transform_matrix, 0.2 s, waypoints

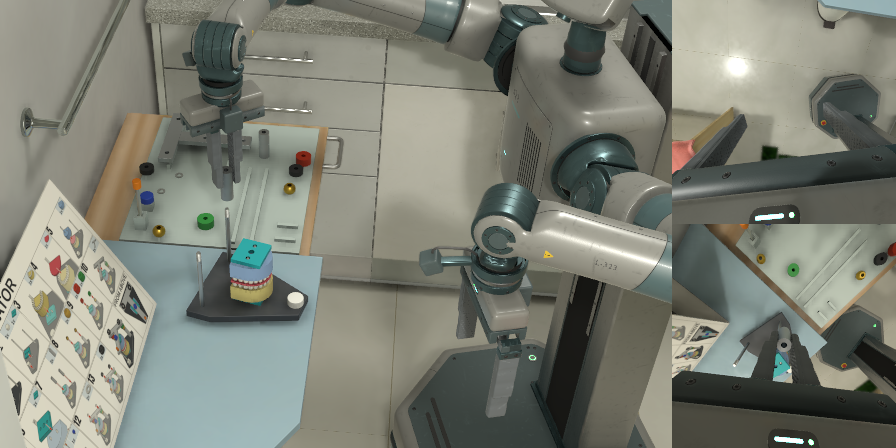R 636 -46 198, -1 -1 -100, -95 -31 1, 20. L 355 487 254, 0 0 -100, 0 -100 0, 128. Base. Camera 757 1380 1319, -16 -74 -65, -98 19 3
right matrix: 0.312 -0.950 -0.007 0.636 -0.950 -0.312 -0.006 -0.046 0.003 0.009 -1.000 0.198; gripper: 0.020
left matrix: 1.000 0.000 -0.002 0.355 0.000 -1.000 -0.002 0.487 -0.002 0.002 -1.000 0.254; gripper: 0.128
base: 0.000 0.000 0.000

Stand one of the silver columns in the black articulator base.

right matrix: 0.321 -0.947 0.000 0.638 -0.947 -0.321 -0.002 -0.029 0.002 0.001 -1.000 0.197; gripper: 0.000
left matrix: 1.000 0.000 -0.001 0.355 0.000 -1.000 -0.001 0.487 -0.001 0.001 -1.000 0.254
base: 0.000 0.000 0.001
